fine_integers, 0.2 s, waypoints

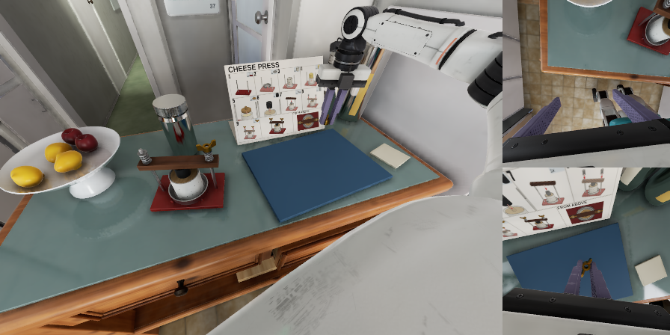R 469 -541 127, 0 0 -100, -55 -83 0, 19. L 347 272 229, 0 0 -100, 0 -100 0, 128. Base. Head -31 46. Camera 139 -42 455, 59 -36 -72, -52 -86 0
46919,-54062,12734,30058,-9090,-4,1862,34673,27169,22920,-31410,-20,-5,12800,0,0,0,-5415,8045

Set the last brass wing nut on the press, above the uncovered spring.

47765,-48969,14434,30588,-7104,-2,0,34675,27190,22896,-31419,-22,-8,12800,-1,1,-2,-5413,8045
